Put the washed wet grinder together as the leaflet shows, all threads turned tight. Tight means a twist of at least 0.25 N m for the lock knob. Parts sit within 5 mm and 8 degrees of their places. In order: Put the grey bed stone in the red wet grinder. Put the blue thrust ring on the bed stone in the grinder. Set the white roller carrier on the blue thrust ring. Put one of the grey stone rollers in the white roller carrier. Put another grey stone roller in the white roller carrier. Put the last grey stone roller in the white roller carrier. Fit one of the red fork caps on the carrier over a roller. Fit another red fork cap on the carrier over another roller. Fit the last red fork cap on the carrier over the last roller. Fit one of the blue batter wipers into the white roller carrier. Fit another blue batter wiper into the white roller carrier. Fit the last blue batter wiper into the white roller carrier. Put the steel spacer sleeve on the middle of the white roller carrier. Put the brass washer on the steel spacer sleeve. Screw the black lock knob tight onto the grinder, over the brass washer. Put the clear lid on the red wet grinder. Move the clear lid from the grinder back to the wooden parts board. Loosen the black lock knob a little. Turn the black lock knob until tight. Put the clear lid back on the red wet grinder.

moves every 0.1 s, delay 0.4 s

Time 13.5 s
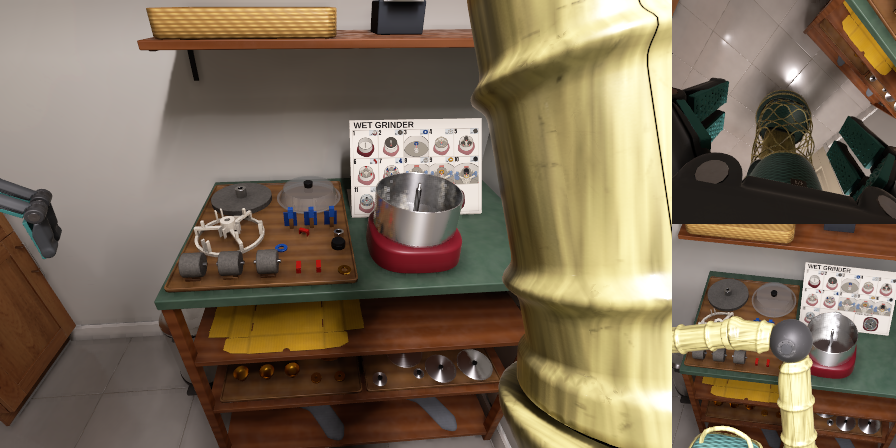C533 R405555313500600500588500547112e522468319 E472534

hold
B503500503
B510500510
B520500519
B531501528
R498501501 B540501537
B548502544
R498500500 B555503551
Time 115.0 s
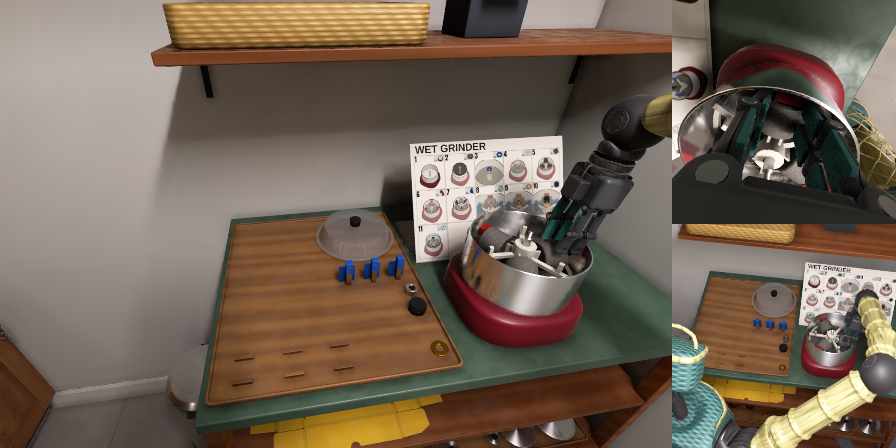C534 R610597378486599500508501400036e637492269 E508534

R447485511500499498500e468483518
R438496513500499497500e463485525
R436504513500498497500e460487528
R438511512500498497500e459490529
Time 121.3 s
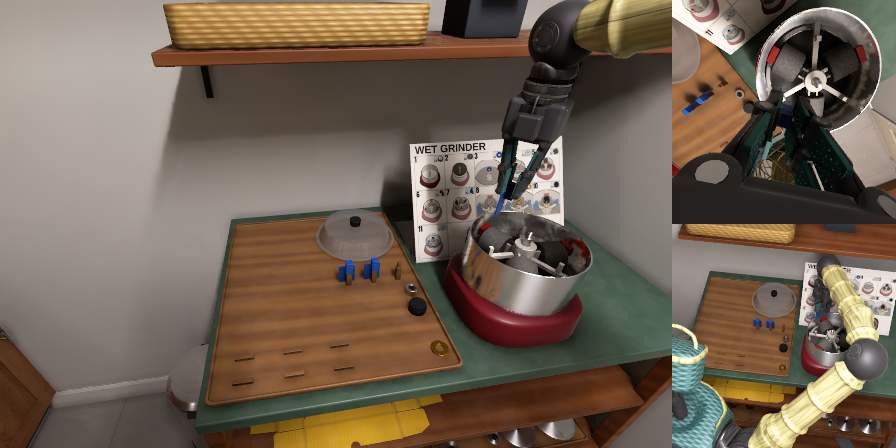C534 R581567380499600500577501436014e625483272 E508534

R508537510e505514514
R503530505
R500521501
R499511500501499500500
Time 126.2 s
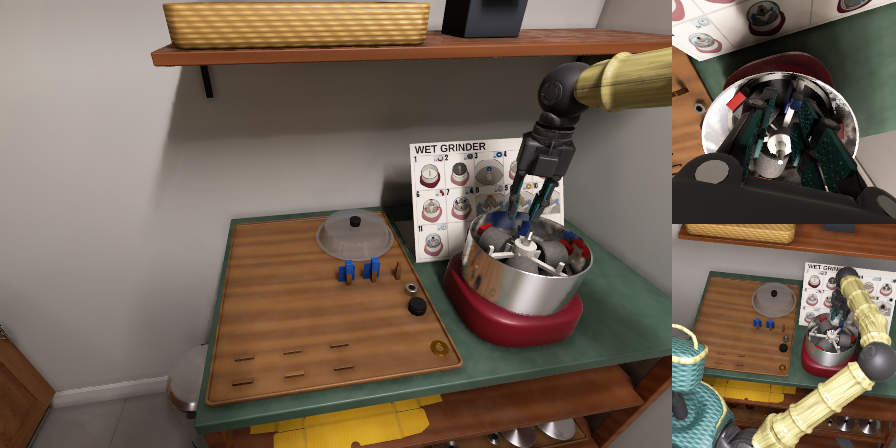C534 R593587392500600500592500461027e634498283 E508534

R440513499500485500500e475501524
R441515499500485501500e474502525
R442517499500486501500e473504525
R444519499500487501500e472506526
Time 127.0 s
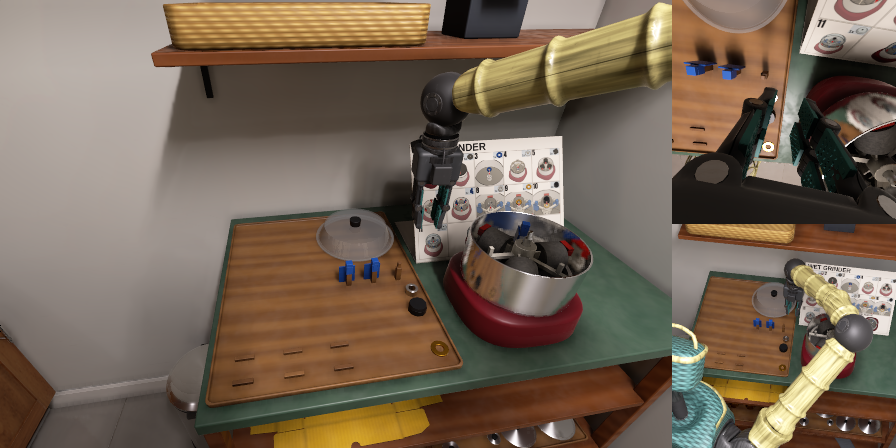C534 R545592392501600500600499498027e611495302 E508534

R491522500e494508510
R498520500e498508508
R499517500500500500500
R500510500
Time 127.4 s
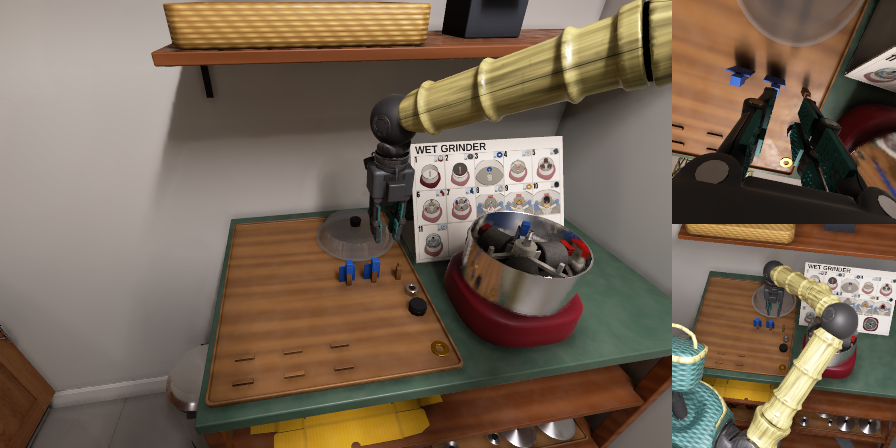C534 R524601391501600499599499514027e600497311 E508534

hold
hold
hold
hold
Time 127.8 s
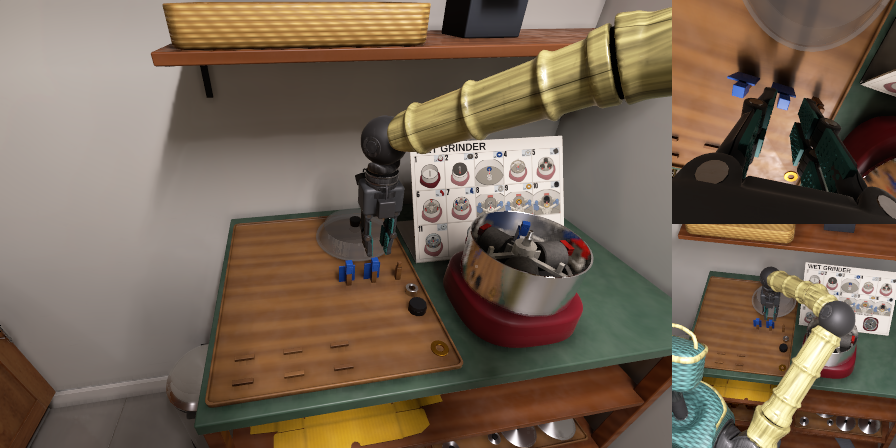C534 R520610391500600500599500516027e597500315 E508534

R499508500
R499517500
R500521500
R500519500e501509507
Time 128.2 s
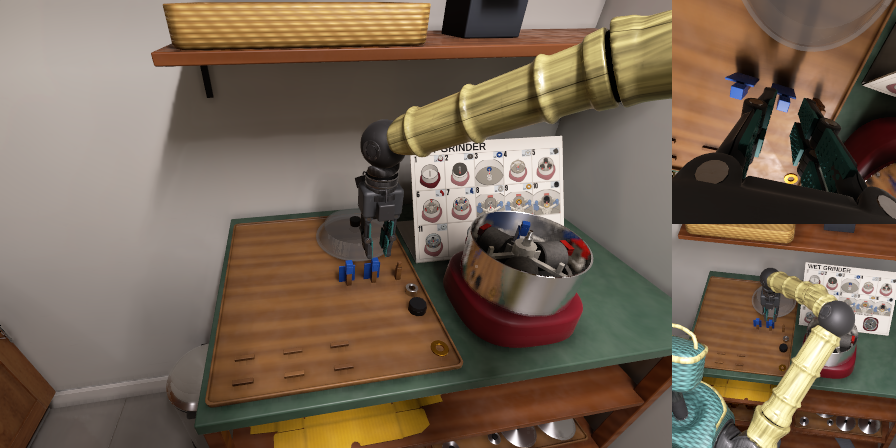C534 R520611391500600500599500515027e597501315 E508534

R500514499e502508506
R500509500e500504503
R499504500
hold
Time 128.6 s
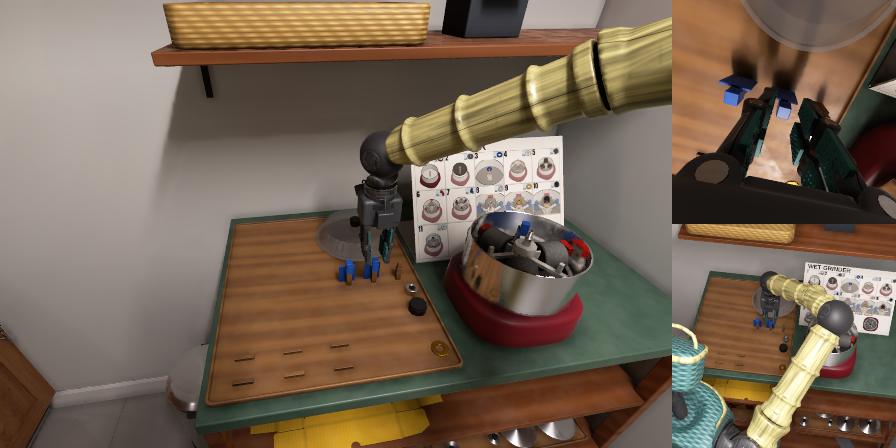C534 R520617391500600500599500515027e596502317 E508534

hold
hold
R500500500500500500490
R500500500500500500490
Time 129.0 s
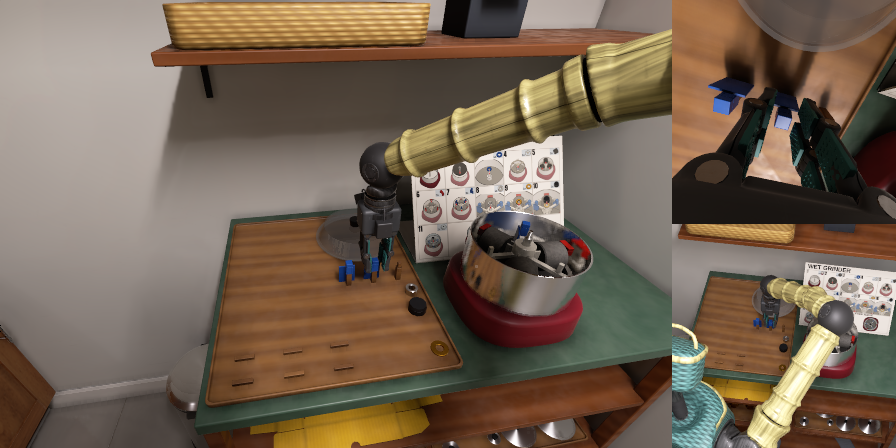C534 R520622391500600500599500515027e596505319 E508534

R500500500500500500490
R500500500500500500482
hold
hold
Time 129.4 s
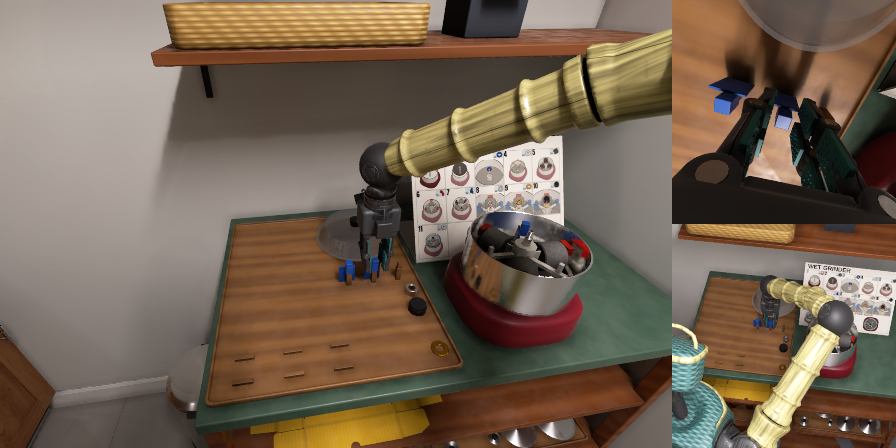C534 R520622391500600500599500515025e596505319 E508534

hold
hold
R500494500
R500487500
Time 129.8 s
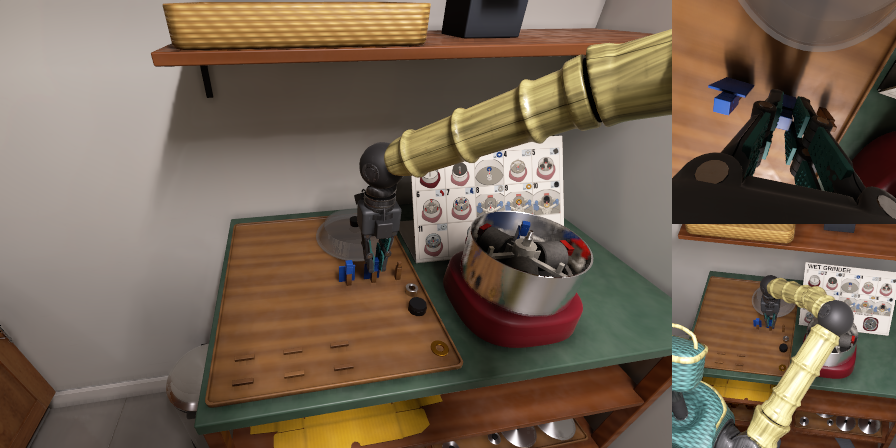C534 R520622391500600500599500515014e596505319 E508534

R500483500
R500480500
R500472500e504491491
R500463500e505489488
R504461498500501500500e506486485
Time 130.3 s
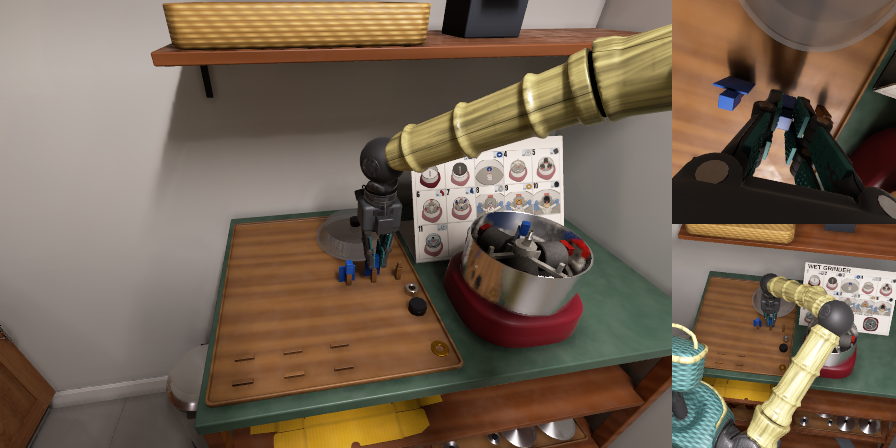C534 R520618392500600500599500516014e597504318 E508534

R509462496500503500500e509486483
R523463492500507500500e517484476
R537464487499513500500e524482468
R546465483499518500500e529483463
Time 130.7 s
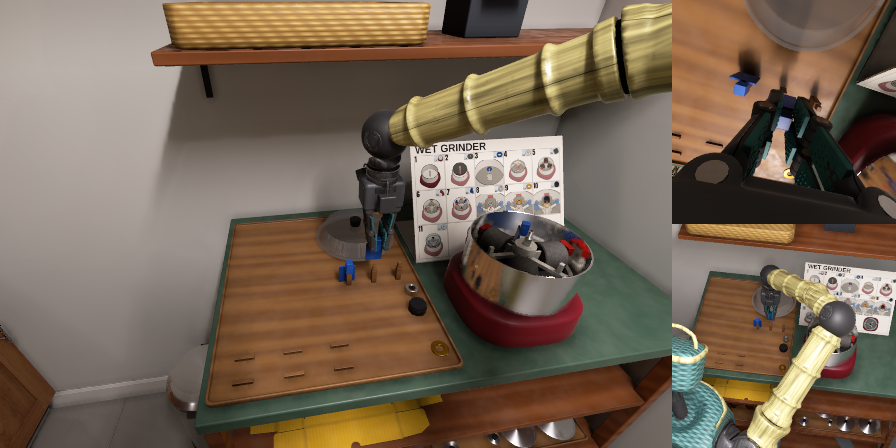C534 R521605391500600500599500515014e598499314 E508534

R550468483500521500500e529484460
R552472482499523500500e528485459
R554474482499524499500e526487458
R555476481499525499500e525489458
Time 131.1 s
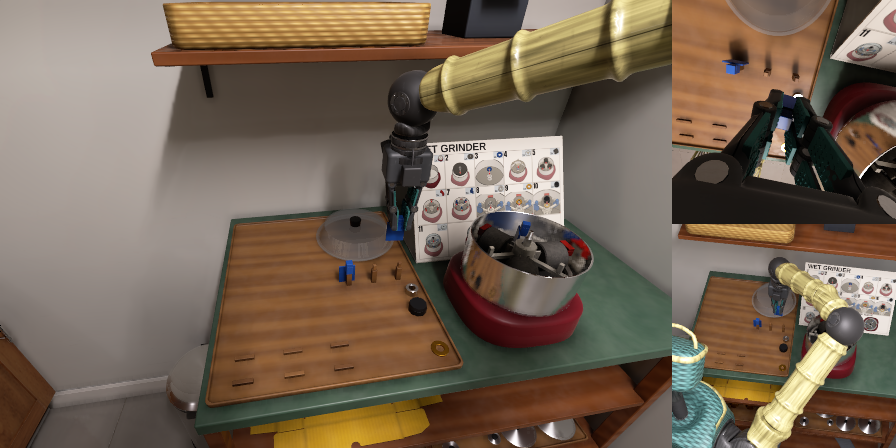C534 R530591388500600500600500504014e606492303 E508534

R555478480499525500500e524491458
R556482481500525499500e523493459
R558486480500524499500e522497460
R558493480499522499500e521500462
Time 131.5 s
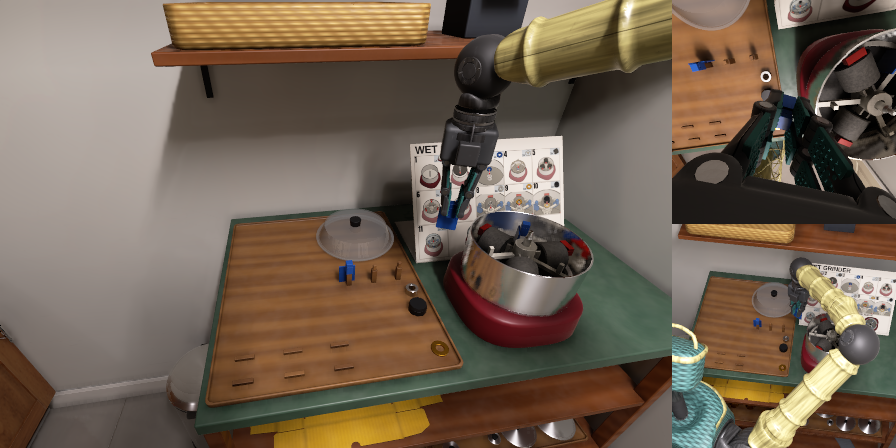C534 R556576379500600500594501466014e618486284 E508534

R557500481499521499500e521503466
R550513483499517499500e520506474
R540525486500513499500e517508483
R526533492500508499500e512509494
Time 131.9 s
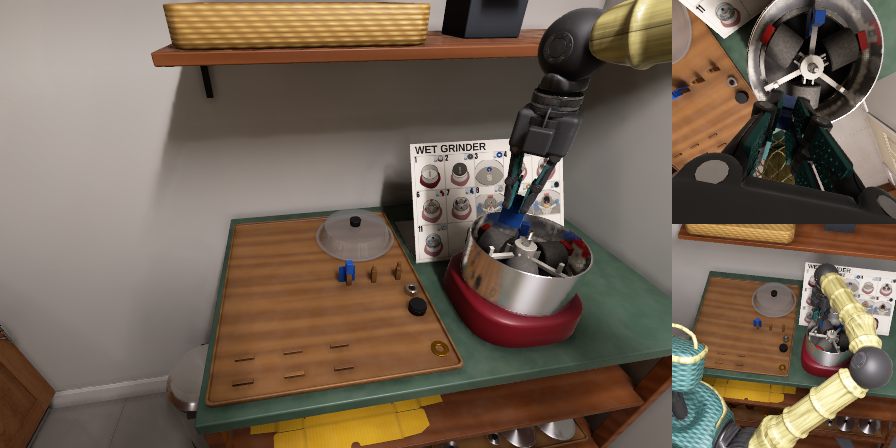C534 R578570371499600501578501438014e629483266 E508534

R513535496e508509503
R504530498e505508506
R501521499
R500510499
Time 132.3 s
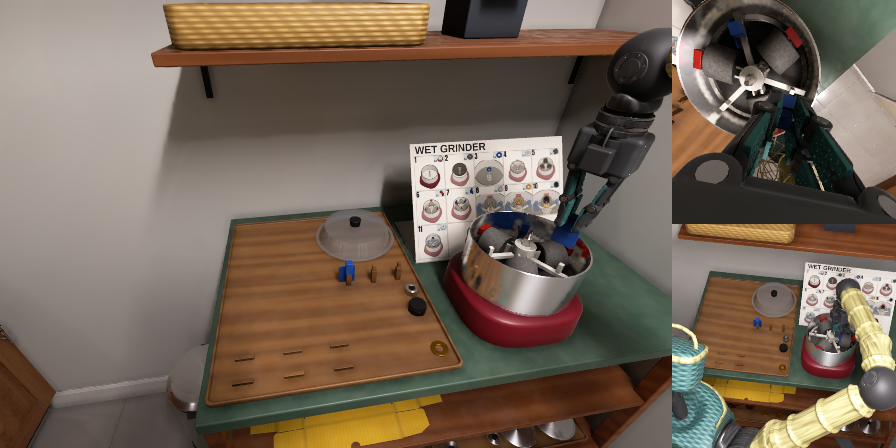C534 R601576364499600501559501419014e638486254 E508534

hold
hold
hold
hold
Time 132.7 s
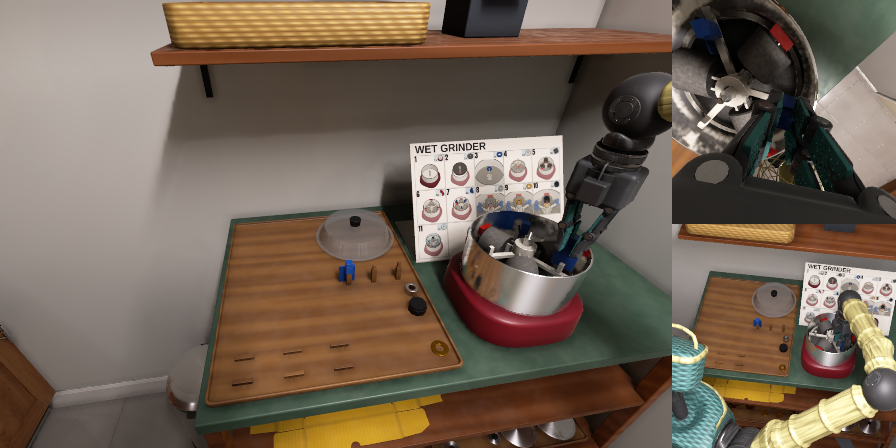C534 R603587363500600500558500418014e641489255 E508534

R499499501
hold
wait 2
R499501499
R498503499
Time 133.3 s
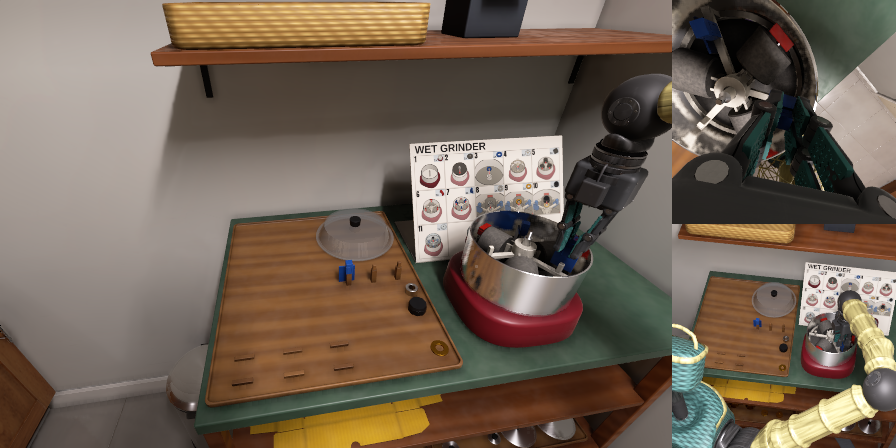C534 R603588363500600501558501418014e641489255 E508534

R498504499
R498504499
R499504499
R499505500
R499505500
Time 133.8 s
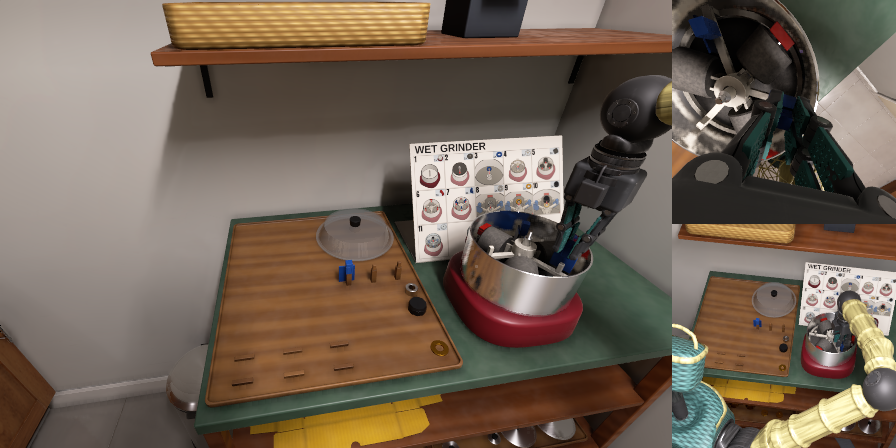C534 R603588363500600501558500418014e641489256 E508534

R499505500
R500505499
R500505499
R499505500
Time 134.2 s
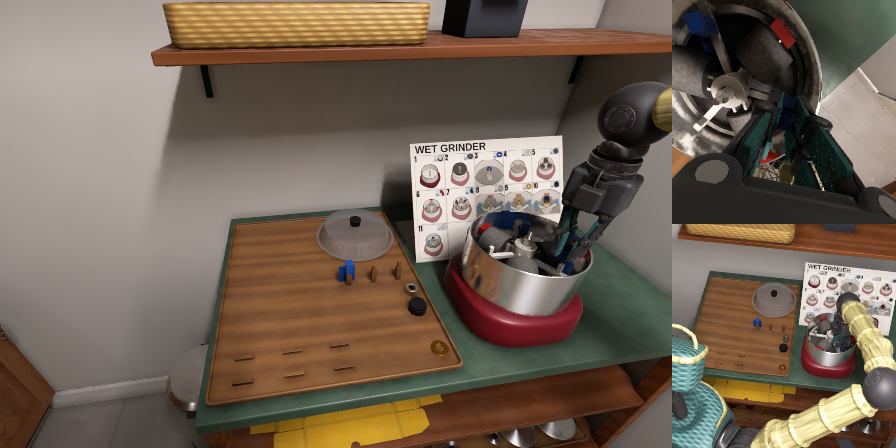C534 R602590362500600501558501418014e641490256 E508534

R499505500
R499505500e503503501
R500504500
R500504500
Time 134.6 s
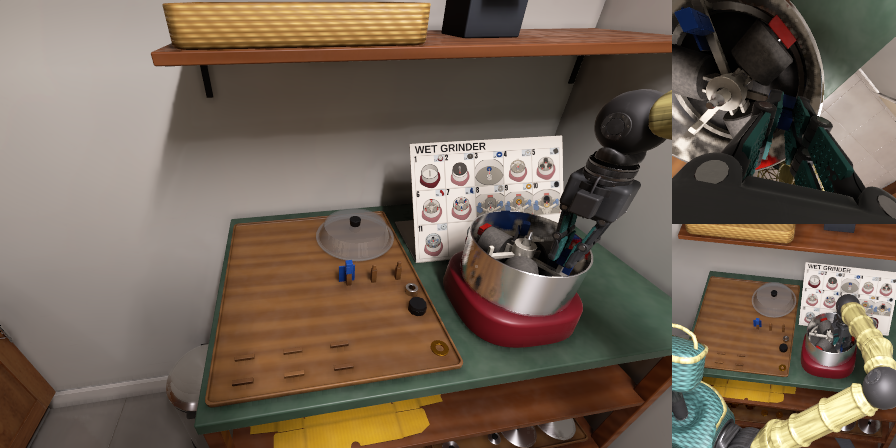C534 R602593362500600501558500418014e641490257 E508534

R499505500
R499505500
R500505500
R500504500
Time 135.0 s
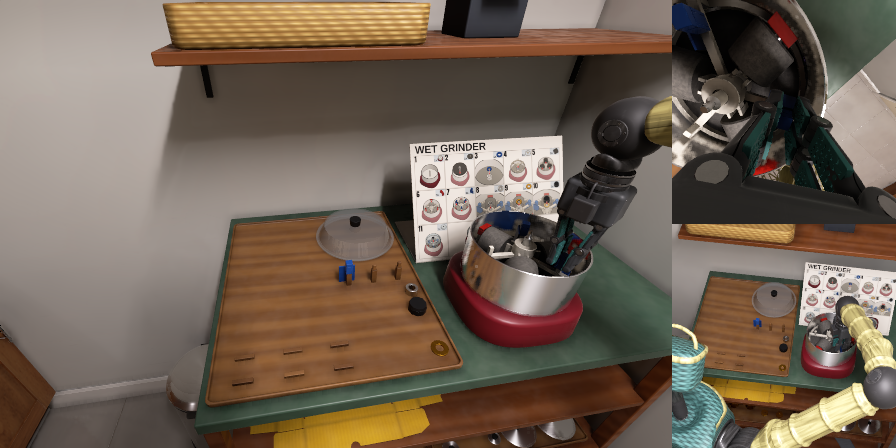C534 R602595362500600500558500418014e641491258 E508534

hold
hold
R499500500500500500513
hold
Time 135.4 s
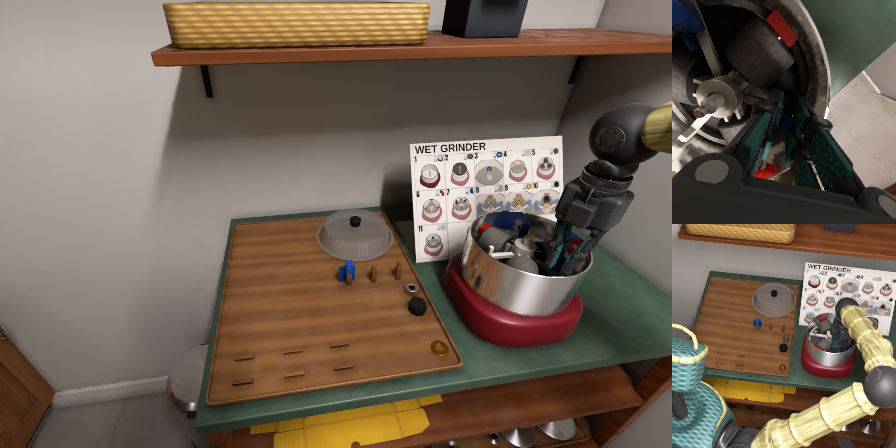C534 R602597362500600500558500418014e642491259 E508534

hold
hold
hold
hold
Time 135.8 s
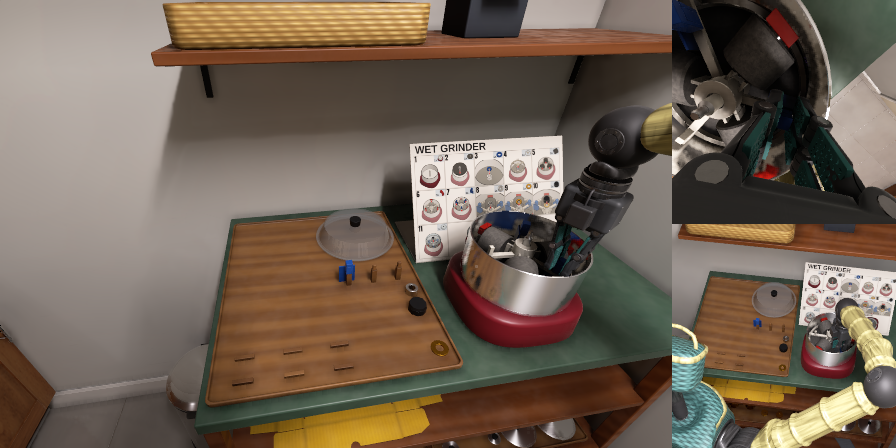C534 R602598362500600501558500418015e642491259 E508534

R498488500
R494476500e497494493
R480471499500502500500e491489496
R465475499500503500500e482484503
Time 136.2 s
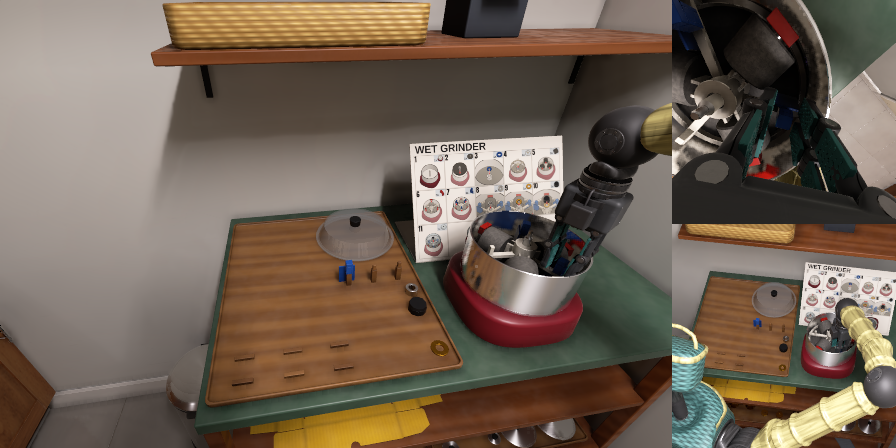C534 R602598362500600501558501418027e642491259 E508534

R450484502500505500500e471480513
R439493505500507500500e464479522
R436500509500508500500e459481529
R437506511500508500500e456484532
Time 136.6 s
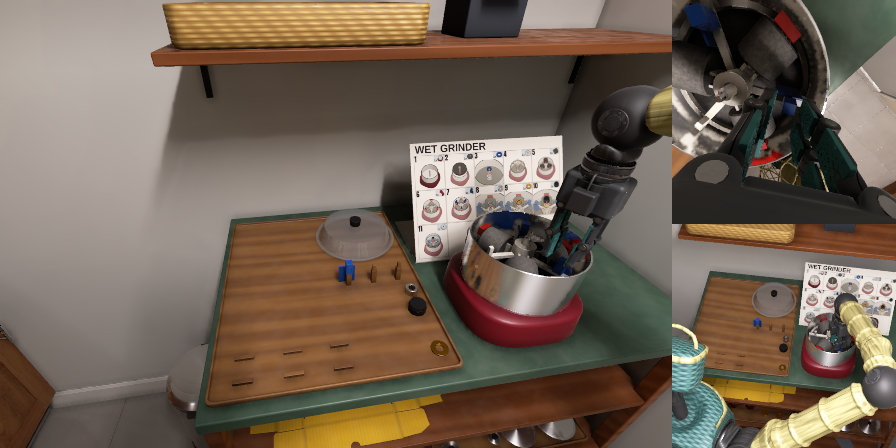C534 R598590362499600501557501418027e639489257 E508534

R437510513500509501500e455488534
R437512515500510501500e453491536
R439513518500510501500e452494536
R440515520500509501500e451498536
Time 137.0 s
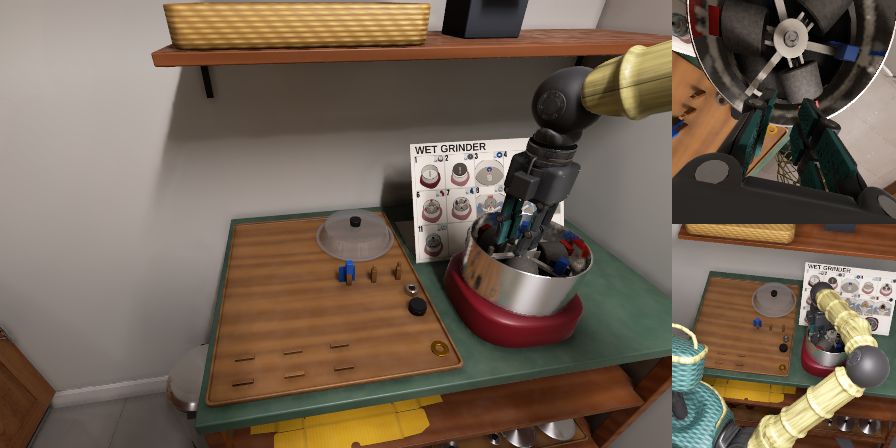C534 R574586364500600501549500413027e624480266 E508534

R440517521500509501500e451502536
R442519523501509501500e451506536
R444521525501508501500e452510535
R448523524501507500500e454514534
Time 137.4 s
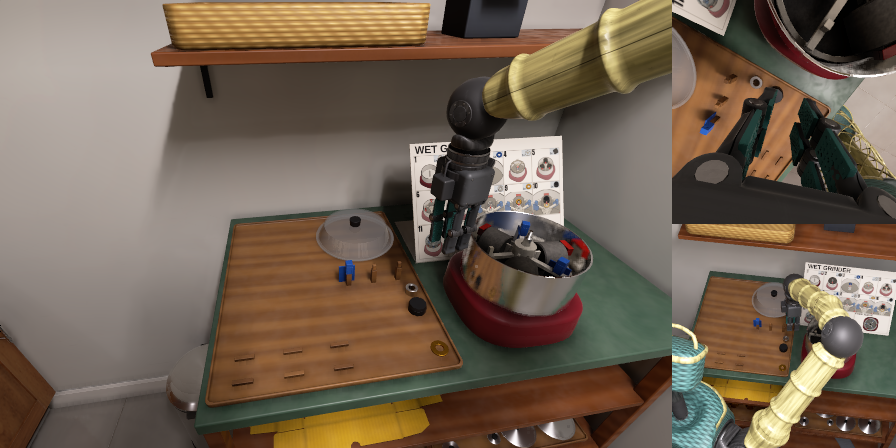C534 R547591371501600500536500407027e603475282 E508534

R456523522501506500500
R466523519501505501500
R479520513
R489517507
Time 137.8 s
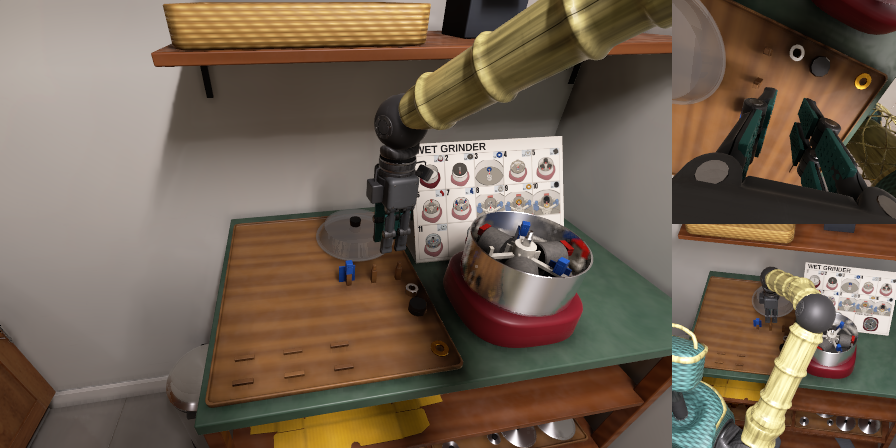C534 R525598379500600500524500403027e580477298 E508534

R496509503
hold
hold
hold
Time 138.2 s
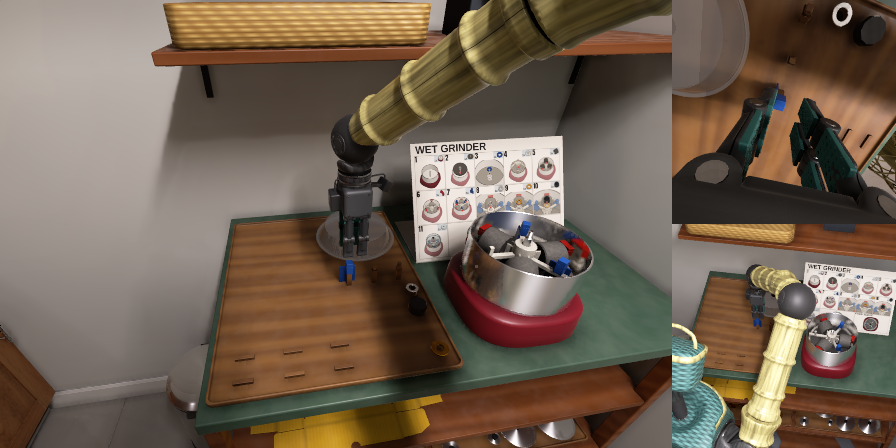C534 R506609389501600500516499401027e566483309 E508534

hold
hold
R501500499
hold
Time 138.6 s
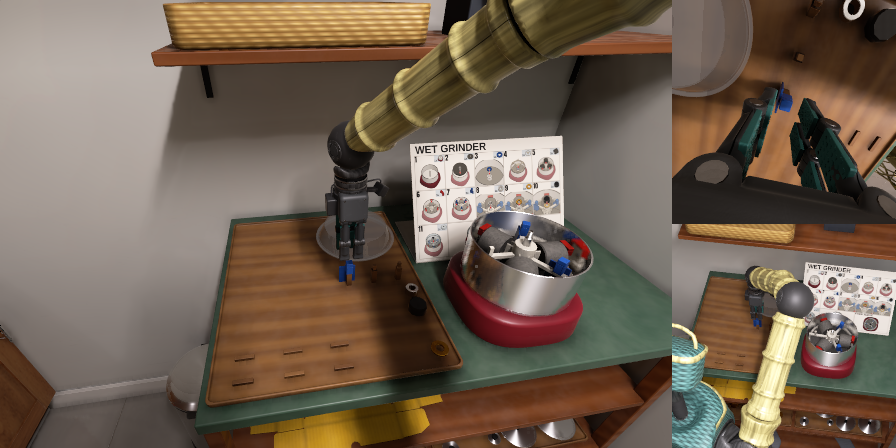C534 R505611389500600500516500401027e564484310 E508534

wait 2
R499509499500501500500
R499517499500502500500e498507508
R500521499
R500519500
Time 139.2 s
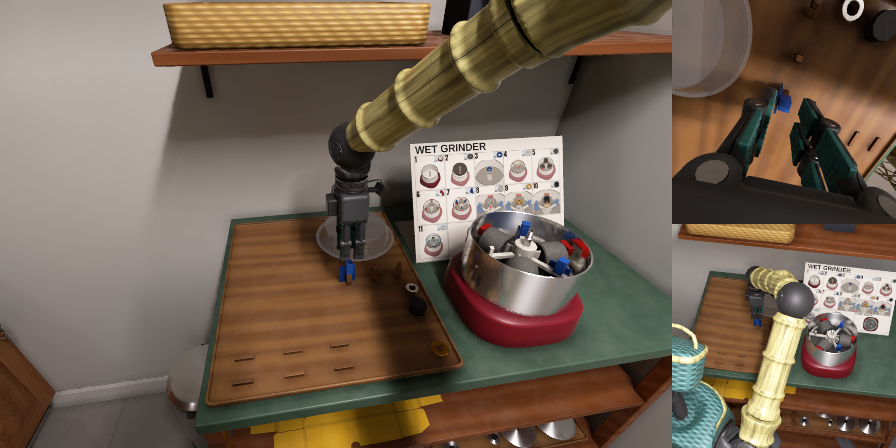C534 R505611389500600500516500401027e564484310 E508534

R500515500
R500509500
hold
hold
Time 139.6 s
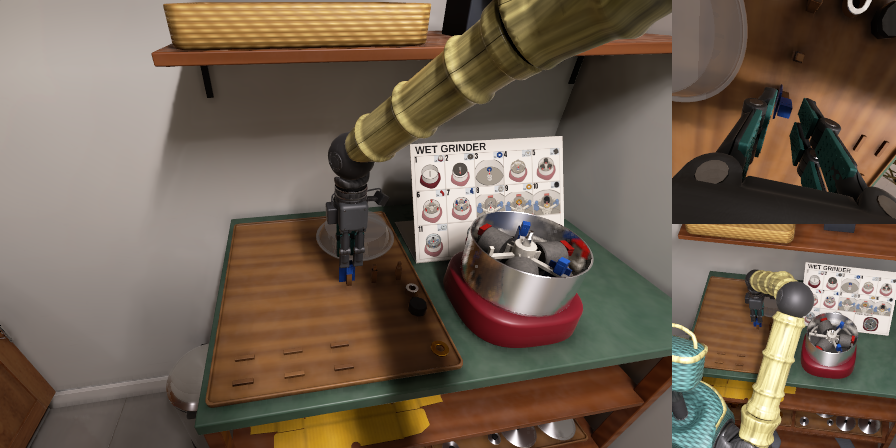C534 R505617389500600500515500401027e564487312 E508534

hold
hold
R500500500500500500472
hold
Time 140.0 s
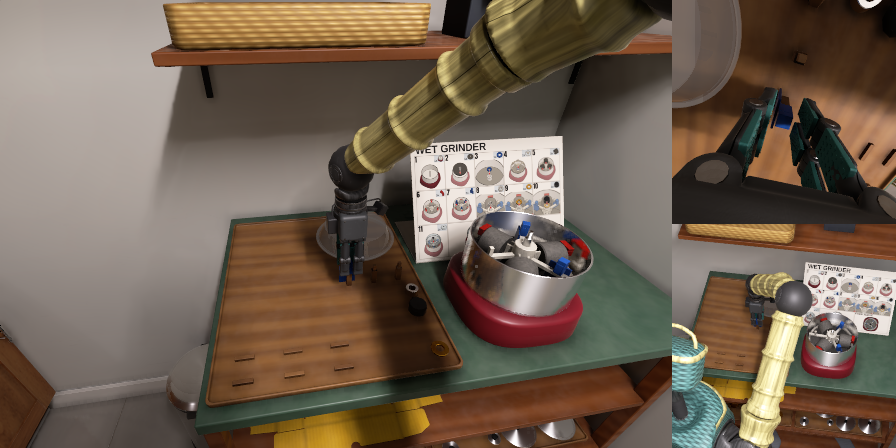C534 R505622389500600500515500401027e562488314 E508534

hold
hold
hold
hold
R500494500
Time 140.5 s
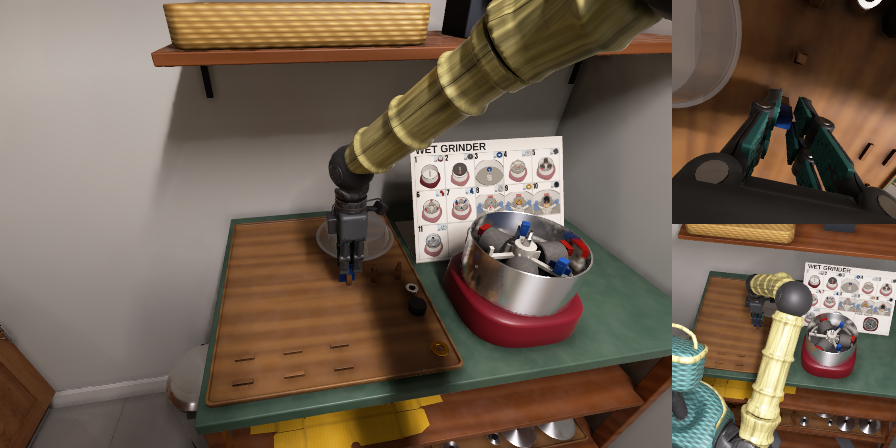C534 R505622389500600500515500401014e562488314 E508534

R500488500
R500483500
R500480500e506494492
R500472500e509491489
R500466499e508488486
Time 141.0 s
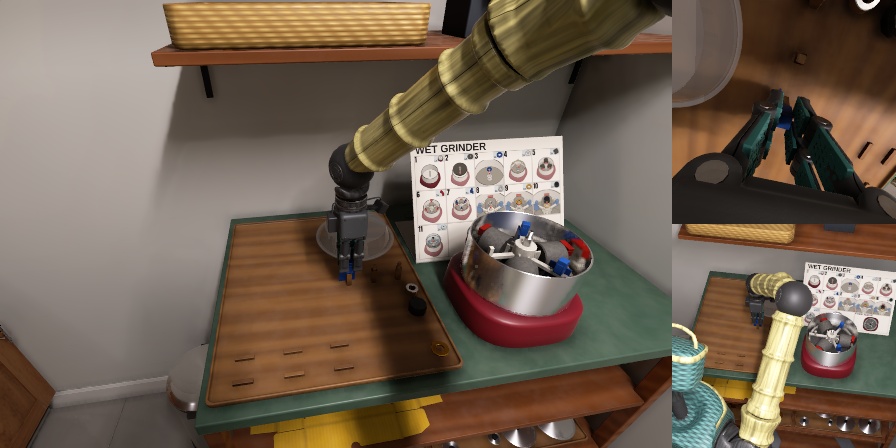C534 R505621389500600500515500401014e562488314 E508534

R501466499500499500500e508488487
R505471498499496500500e512492489
R515475497499486500500e525496490
R523478496500475500500e536500491
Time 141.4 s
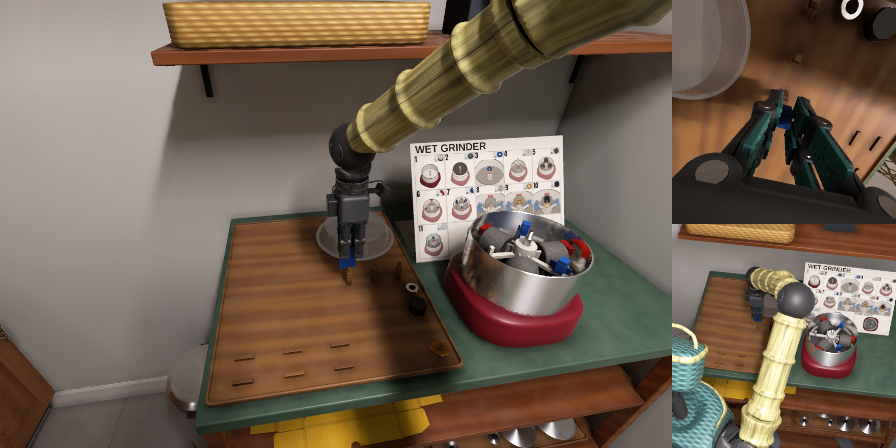C534 R506609389500600501515501401014e565484310 E508534

R526481495500471500500e541503493
R524484495499470500500e540506495
R522486496499469499500e537508495
R521487496499469499500e535510495
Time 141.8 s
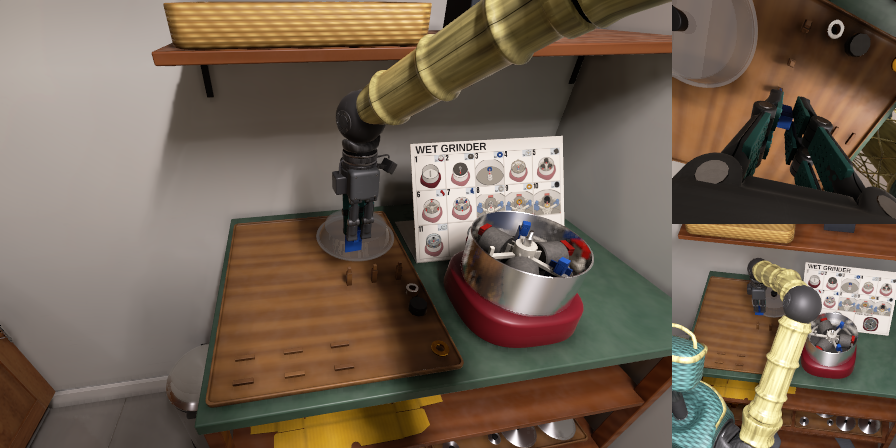C534 R510597388500600500530500404014e572480304 E508534

R521487495500469500500e534510495
R521488496500469500500e533511494
R520489496499470500500e531512495
R519490496499470500500e530513496
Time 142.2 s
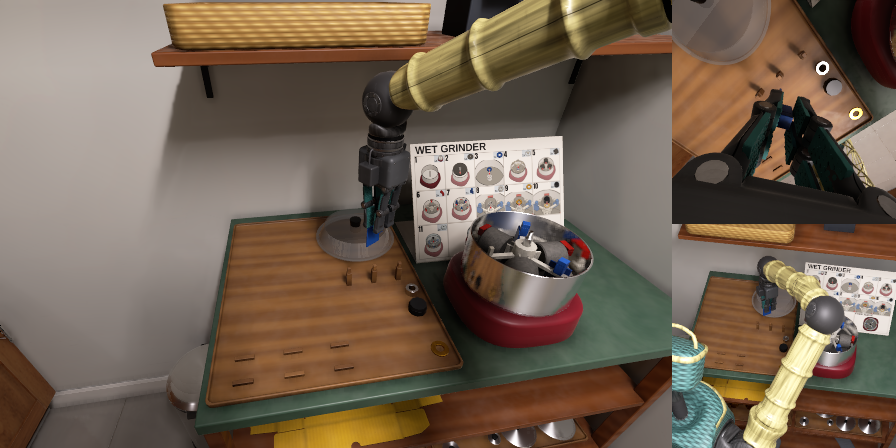C534 R521590386500600500570500428014e589483301 E508534

R519490496500469500500e528512495
R519490496500469499500e527513495
R520490496500469499500e526514495
R520490496499469500500e525514494
